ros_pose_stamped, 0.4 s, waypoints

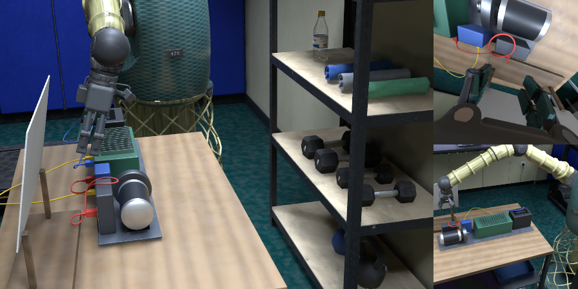R 954 -393 1031, -3 -30 -95, 99 -10 0, 65. Base. Camera 2350 -498 1530, -90 27 -35, 30 95 -3
pose: {position: {x: 0.9537, y: -0.3931, z: 1.0309}, orientation: {x: 0.733, y: 0.662, z: -0.115, w: 0.102}}
gripper: {position: 0.0649}
base: {forward: 0.0000, left: 0.0000, turn_left: 0.000}

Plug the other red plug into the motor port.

pose: {position: {x: 0.9519, y: -0.3823, z: 1.0800}, orientation: {x: 0.734, y: 0.664, z: -0.106, w: 0.093}}
gripper: {position: 0.1004}
